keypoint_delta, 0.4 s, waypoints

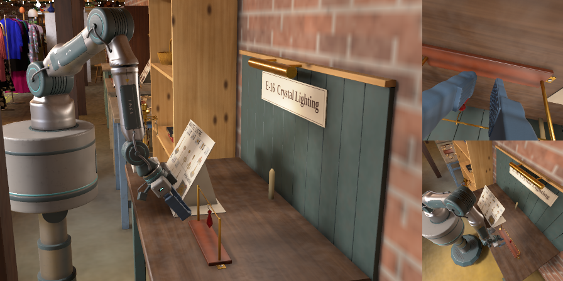R -80 583 1424, 59 80 9, -13 -1 99, 25. Base. Camera 681, 0 24 97, 100 0 0

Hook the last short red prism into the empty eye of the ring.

R507516475511490495510494495
